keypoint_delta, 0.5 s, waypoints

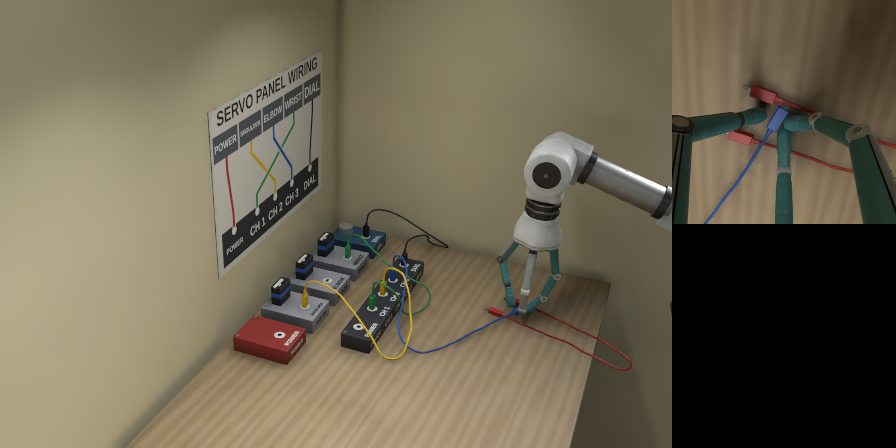R 359 812 1246, -3 100 3, 64 5 -77, 14, tips 0 -27 200, 6 3 200, -6 4 200. Base. Camera 1587, 0 46 89, 100 -1 0

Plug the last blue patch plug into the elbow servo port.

R500506500503500497497500504t500503501i499500500m502499500 B500500500
